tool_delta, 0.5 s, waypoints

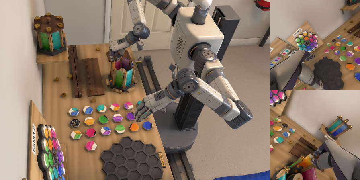R -5 1014 1126, -15 99 -2, -97 -15 -18, 0, tips 16 40 124, 17 53 125, 6 45 63, -10 43 56, -22 42 51. L 160 890 685, 0 100 0, 98 0 21, 96, tips 15 12 123, 21 -106 124, 4 -106 125, -13 -107 122, -28 -104 102. Base. Camera 1197, 8 74 67, 99 -11 0

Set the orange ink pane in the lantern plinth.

R500492551500500500500t500506498i500493498m500500500r500500500l500500500 L500500500 B500500500
